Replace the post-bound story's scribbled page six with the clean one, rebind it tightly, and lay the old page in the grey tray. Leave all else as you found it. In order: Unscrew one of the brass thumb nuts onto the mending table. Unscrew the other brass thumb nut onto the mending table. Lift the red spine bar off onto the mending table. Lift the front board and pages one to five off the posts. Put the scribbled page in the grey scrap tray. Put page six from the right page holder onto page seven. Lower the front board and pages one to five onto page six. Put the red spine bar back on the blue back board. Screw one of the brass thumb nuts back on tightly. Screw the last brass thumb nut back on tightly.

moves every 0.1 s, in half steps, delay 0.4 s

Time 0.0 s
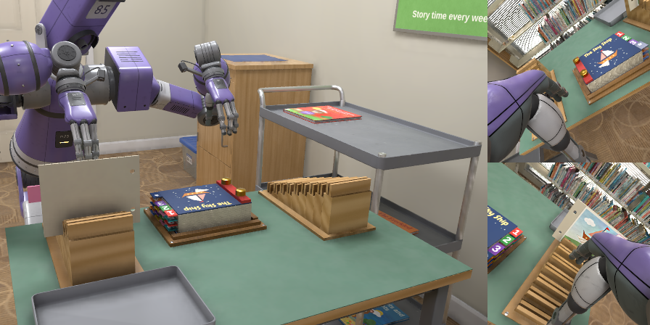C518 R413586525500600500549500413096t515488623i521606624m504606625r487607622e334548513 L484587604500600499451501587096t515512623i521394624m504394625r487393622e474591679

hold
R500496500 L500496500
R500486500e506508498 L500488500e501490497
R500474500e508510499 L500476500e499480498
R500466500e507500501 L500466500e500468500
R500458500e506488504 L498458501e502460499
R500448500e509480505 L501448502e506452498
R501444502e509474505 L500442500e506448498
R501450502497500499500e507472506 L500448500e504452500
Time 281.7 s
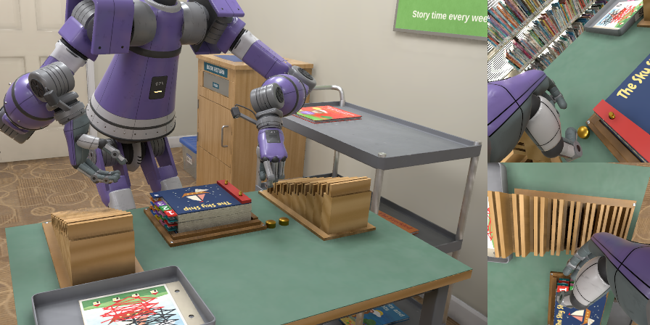C518 R435587503591542495458591502028t515526625i521568626m504569625r488569621e361577557 L518606536499600499474500597021t516478607i517428608m507456574r490460566e542560630

L498536501
L499514503
hold
hold
L500508500500498500500
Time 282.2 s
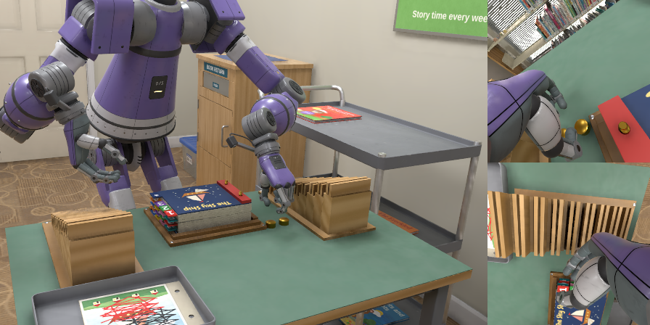C518 R435587503591542495458591502028t515526625i521568626m504569625r488569621e361577557 L522623534500600499448500585021t516478607i517428608m507456574r490460566e535568627

L497518499
L497526499
L497530499
L498528501
L500520500
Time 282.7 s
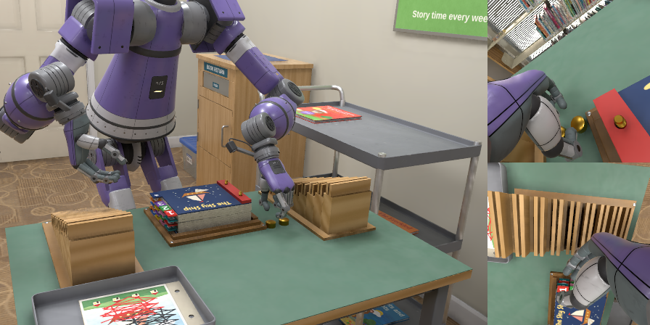C518 R435587503591542495458591502028t515526625i521568626m504569625r488569621e361577557 L522625534500600499448501585021t516478607i517428608m507456574r490460566e534569628

L500514500
L500512500
hold
hold
hold
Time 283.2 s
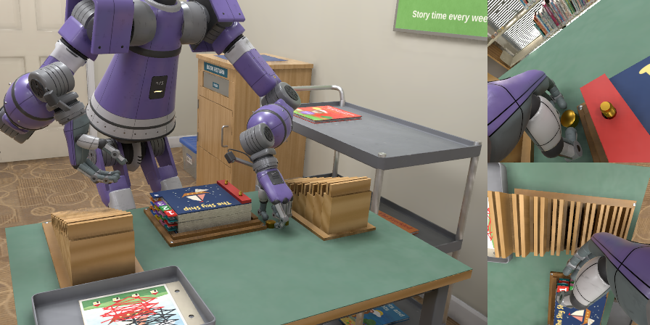C518 R435587503591542495458591502028t515526625i521568626m504569625r488569621e361577557 L522632534500600499447500585021t516478607i517428608m507456574r490460566e531572627

Lt501495499i501505500
hold
Lt501496500
Lt500498500i500504500
Li500504500
Lt500498500i500504501
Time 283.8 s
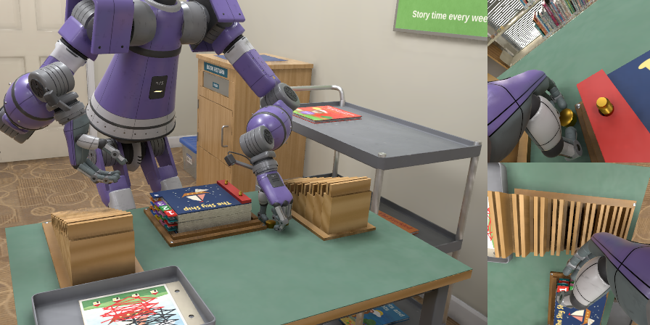C518 R435587503591542495458591502028t515526625i521568626m504569625r488569621e361577557 L522633534500600499447501585017t517476606i517431607m507456574r490460566e531572627

Lt500500499i500501500
Lt501497498i501503498m500500498r500500498
Lt501494497i501505497m500500497r500500497
Li501506497m500500497
Lt500493498i501508498m500500497r500500497
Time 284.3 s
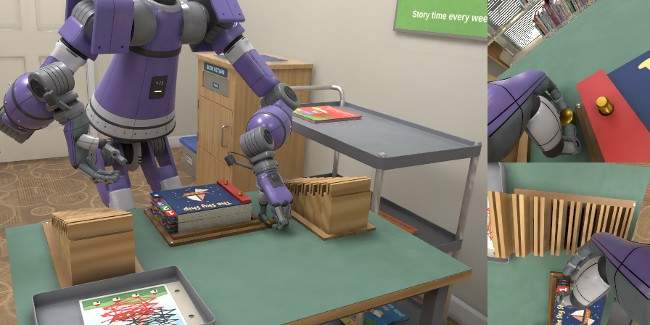C518 R435587503591542495458591502028t515526625i521568626m504569625r488569621e361577557 L522633534500600499447501585012t517473607i518436608m507456574r490460566e531572627

Lm500500497r500500497
Lm500500497
Lm500500497r500500497
hold
L500498500m500500497r500499497
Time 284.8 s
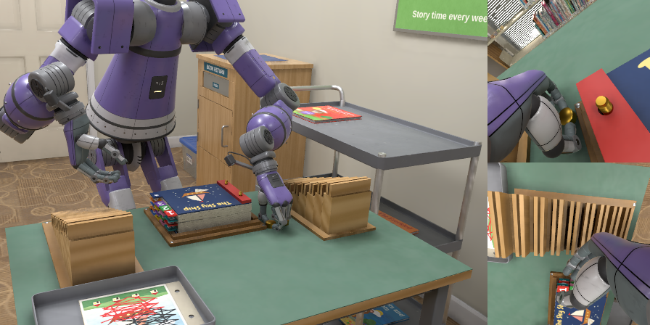C518 R435587503591542495458591502028t515526625i521568626m504569625r488569621e361577557 L522633534500600499447501585011t517472606i518436607m507456570r490460562e531572627

L500490500
L500468500
L500444500m500499498r500499499e520480496
L499422498e525472492
L499406498503498501500e526470490
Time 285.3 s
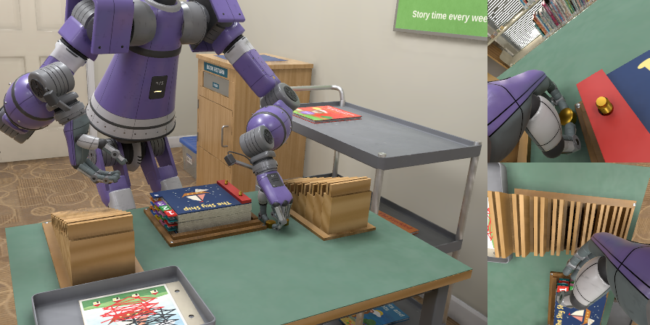C518 R435587503591542495458591502028t515526625i521568626m504569625r488569621e361577557 L522633534500600499447500585010t517472607i518436608m507456566r490459558e531572627

L491402506503494501500e520474490
L473416519500486500500e509486490
L455438533500478500500
L439472546502470499500
L431494554502464499500
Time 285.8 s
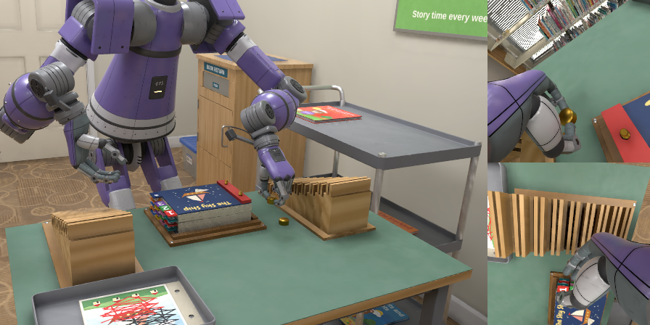C518 R435587503591542495458591502028t515526625i521568626m504569625r488569621e361577557 L522617534500600500447500585011t517472607i518436608m507455563r490458556e536567627

L427504555500462500500
L437504547500468500500e461532488
L457502532502478499500
L470502523502484499500
L473502519500488500500e495498483
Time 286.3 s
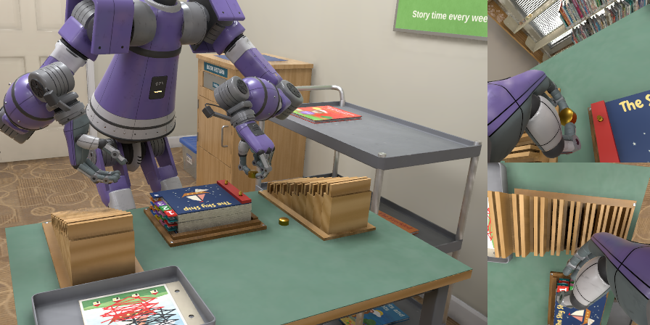C518 R435587503591542495458591502028t515526625i521568626m504569625r488569621e361577557 L508604545500600500427500568011t517472607i518436608m507455563r490458556e533570625

L467500515498490501500e530456458
L473500518500488500500e559402427
L484512519502486499500e541420440
L489524520502486499500e510470470
L490520513503492501500e494500491
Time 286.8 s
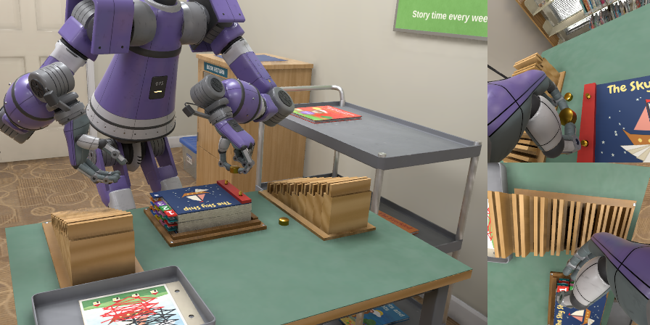C518 R435587503591542495458591502028t515526625i521568626m504569625r488569621e361577557 L497604553500600499416500554011t517472607i518436608m507455563r490458556e526575622

L495506504e497500497
hold
L500502500
hold
hold
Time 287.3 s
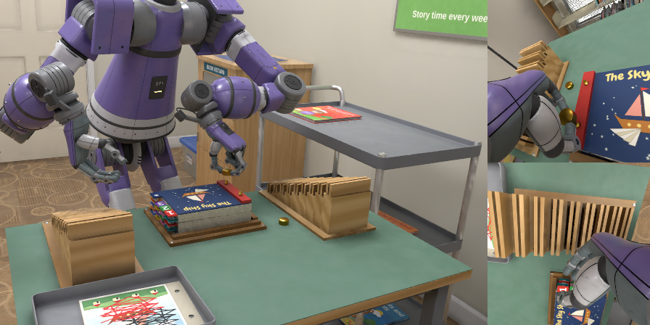C518 R435587503591542495458591502028t515526625i521568626m504569625r488569621e361577557 L493608557500600500411500546011t517472607i518436608m507455563r490458556e533562611

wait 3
Le504492494
Li501508496r500499499e510474483
L499498498e513458473
Le513452469
L502502499e510456472
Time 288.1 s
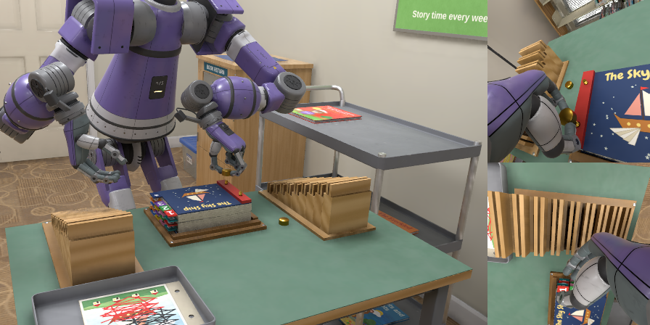C518 R435587503591542495458591502028t515526625i521568626m504569625r488569621e361577557 L493608557500600500411500546011t517472607i518436608m507455563r490458556e533562611

L503506501500500500500e508470482
L503508501e503484492
L501510502e502494499
L501510502
L501510502
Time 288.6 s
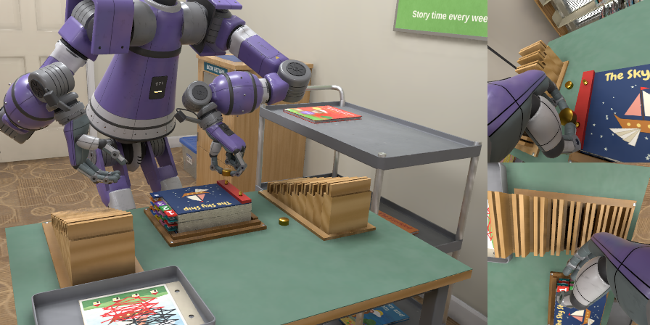C518 R435587503591542495458591502028t515526625i521568626m504569625r488569621e361577557 L493608557500600500411500546011t517472607i518436608m507455563r490457555e536552604

L500510500
L500508500500502500500
L500506500500506500500
L499504498500508500500
L499502498498512501500
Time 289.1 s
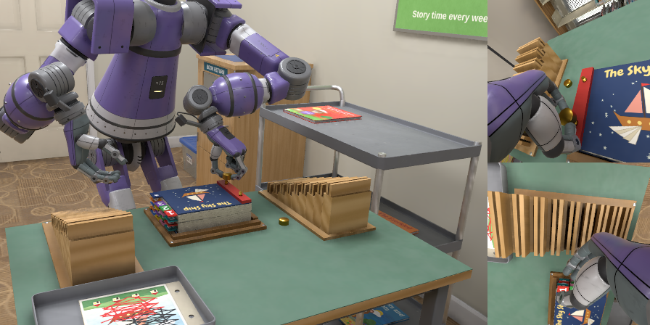C518 R435587503591542495458591502028t515526625i521568626m504569625r488569621e361577557 L493611557500600500411500546011t517472607i518436608m507455563r490457555e536550604

L502502499500516500500
L503502501500518500500
L503502501500518500500
L501502502500518500500
L499502503500518500500e510484503
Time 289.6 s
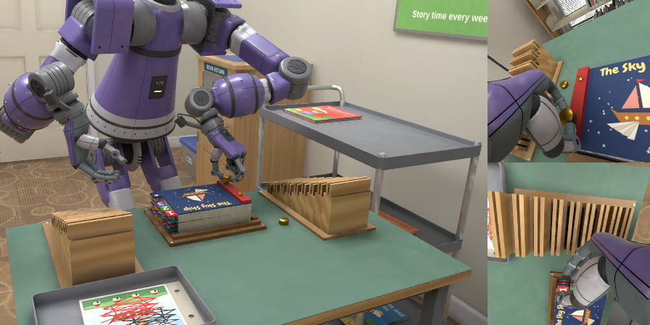C518 R435587503591542495458591502028t515526625i521568626m504569625r488569621e361577557 L493612557500600500415500553011t517472607i518436608m507455563r490457555e537550605

L498502501500518500500
L499504498500520500500
L501504497500524500500e511496517
L501504497500528500500
L502504499500530500500
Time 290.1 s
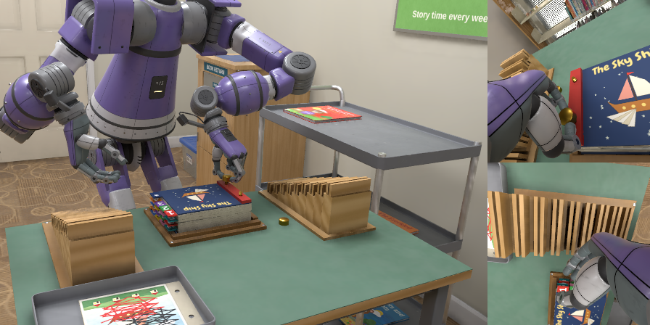C518 R435587503591542495458591502028t515526625i521568626m504569625r488569621e361577557 L493612557500600500425500566011t517471606i518436608m507455563r490457555e540547606

L502506499500534500500
L502506499501540502500
L501506497501562502500e529456529
L501504497503586501500t500495499i502509496
L501504497502598499500e528424527
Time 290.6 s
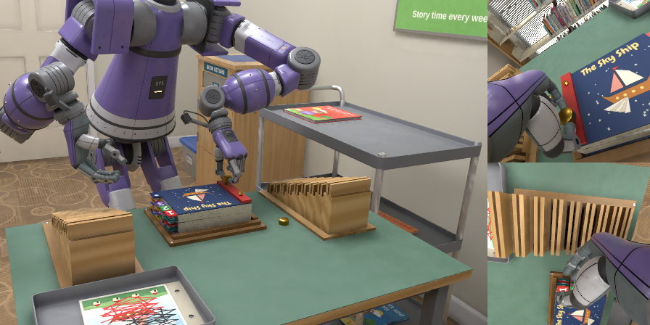C518 R435587503591542495458591502028t515526625i521568626m504569625r488569621e361577557 L493613557500600499444501583010t517471606i518436607m507455563r490457555e544544610

L500504496500600500500e513412499
L500504496501602502500e496400469
L500504496501598502500
L500502496501570502500
L501502497500538500500
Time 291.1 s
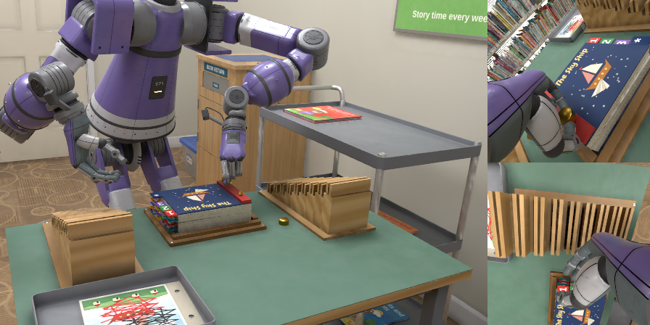C518 R435587503591542495458591502028t515526625i521568626m504569625r488569621e361577557 L493613556501600500510500599010t518471605i518436607m507455563r490457555e551530617

L502502499500522500500
L502502499500518500500
L501502497502518499500
L500502496500518500500
L498502494498518501500
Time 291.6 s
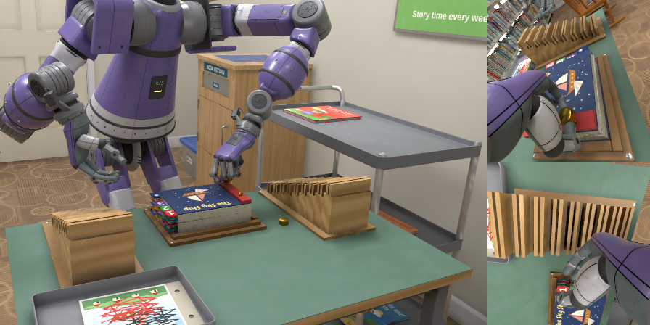C518 R435587503591542495458591502028t515526625i521568626m504569625r488569621e361577558 L492613556500600499567500574010t518471606i518436607m507455563r490457555e547510607

L499502498500518500500e490496487
L500502500502518499500
L499502498502518499500e494502491
L499502498500518500500
L497502499500536500500
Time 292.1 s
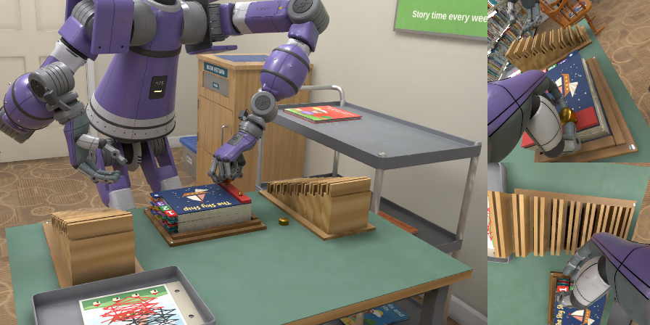C518 R435587503591542495458591502028t515526625i521568626m504569625r488569621e361577557 L492613556500600499578501563010t518471606i518436607m507455563r490457555e544506603

L495502498500568500500
L495502498500594500500e484534472
L494502500500602500500e492560480
L496504501500602500500e491576482
L498504501502602499500e480578476
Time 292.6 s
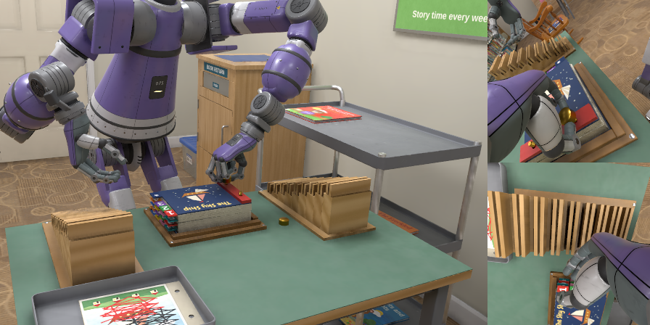C518 R435587503591542495458591502028t515526625i521568626m504569625r488569621e361577557 L492613556500600500592500539010t518471606i518436607m507455563r490457555e542506600

L498504501502602499500e469576471
L499504503499600498500e462558466
L499504503499604498500
L499504503502604499500e447518454
L501502502502580499500
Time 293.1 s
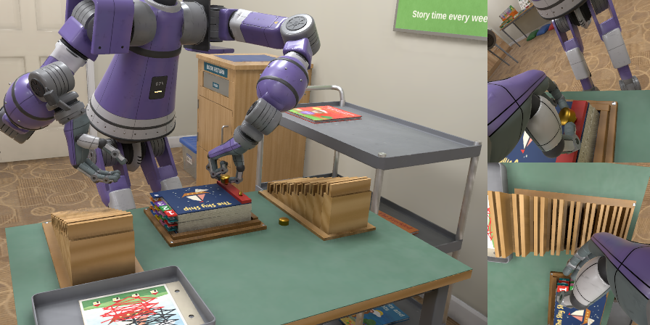C518 R435587503591542495458591502028t515526625i521568626m504569625r488569621e361577557 L491613556500600500590500457010t517471606i518436607m507455563r490457555e539521594

L502504499500540500500
hold
hold
hold
L502504499
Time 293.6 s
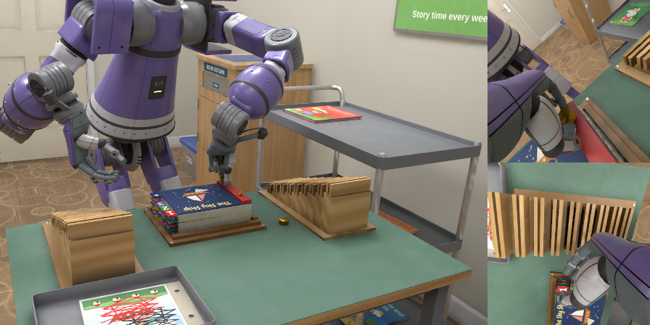C518 R435587503591542495458591502028t515526625i521568626m504569625r488569621e361577557 L491613557500600500522500402010t517471606i518436607m507455563r490457555e528529584

hold
L504502499
L504502500
hold
hold
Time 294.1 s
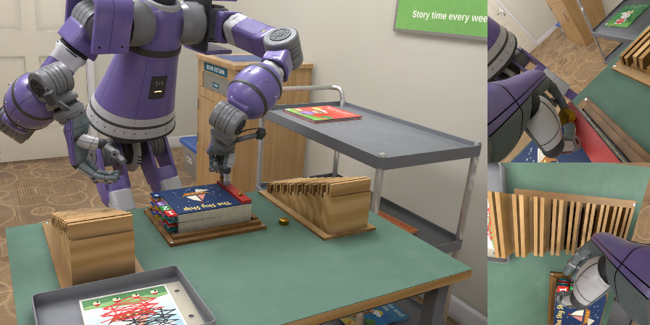C518 R435587503591542495458591502028t515526625i521568626m504569625r488569621e361577557 L491613557500600500520500402010t517471606i518436607m507455563r490457555e527529584

L502502499
hold
hold
hold
L501502497500516500500
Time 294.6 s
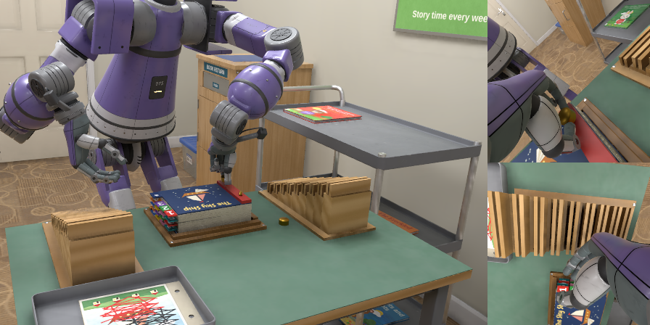C518 R435587503591542495458591502028t515526625i521568626m504569625r488569621e361577557 L492613557500600500520500402010t517471606i518436607m507455563r490457555e528528584

L500504500500546500500
L500504500500568500500
L499502498501576502500e479504485
L500498500501576502500e490520496
L500500500500576500500e494520500
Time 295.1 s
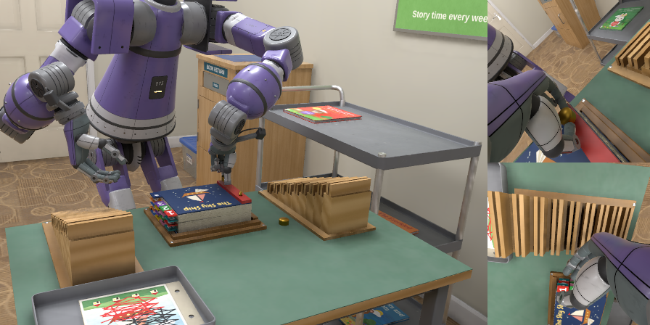C518 R435587503591542495458591502028t515526625i521568626m504569625r488569621e361577557 L492613557501600500512500401010t517471606i518436607m507455563r490457555e527528584

L502500499500576500500e496512500
L501500497500574500500e498506501
L501500497500574500500
L501500497500574500500e505496502
L501500497500576500500e511496506
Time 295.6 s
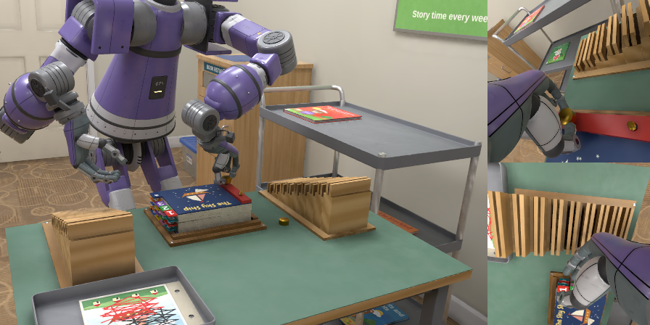C518 R435587503591542495458591502028t515526625i521568626m504569625r488569621e361577557 L492613558500600500446500416011t517471607i518436607m507455563r490457555e523531581

L501500497500574500500
L501500497500556500500
L499500498501528502500
L499500498501508502500
hold
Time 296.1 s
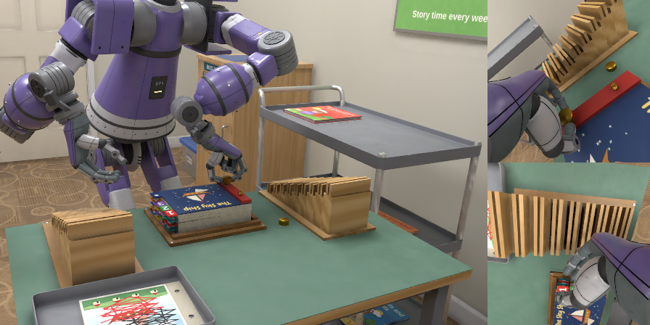C518 R435587503591542495458591502028t515526625i521568626m504569625r488569621e361577557 L493613558501600500405500469011t517471607i518436607m507455563r490457555e524531581

hold
L499498498
L499496498
hold
hold
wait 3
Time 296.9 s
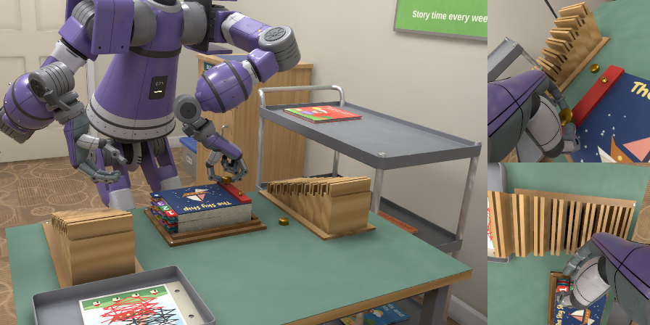C518 R435587503591542495458591502028t515526625i521568626m504569625r488569621e361577557 L493613558500600500401500489011t517471607i518436607m507455563r490457555e524528581

L501498497500546500500e514488507
L501502497501596502500e542504535
L502502499501616502500e566516562
L502500499501610502500e572520577
L499500498500568500500e548514554
hold
L499500498498504501500
hold
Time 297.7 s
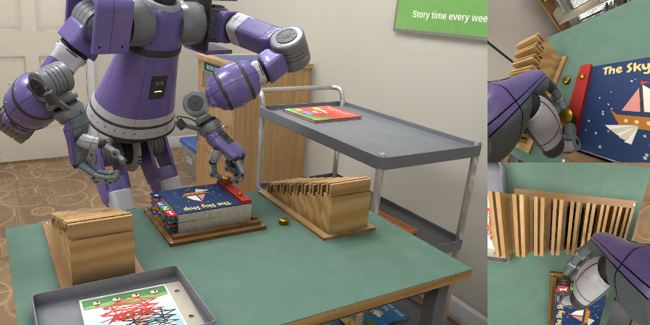C518 R435587503591542495458591502028t515526625i521568626m504569625r488569621e361577557 L493613558500600500410500544011t517472607i518436607m507455563r490457555e532529588

Lt502494497i501508497
Lt501495498i500506498
L499500498500498500500t500498499i500502499
L499500498500496500500t499500500i500499500
Lt500501500
L500500500502488499500t500502500i500498500
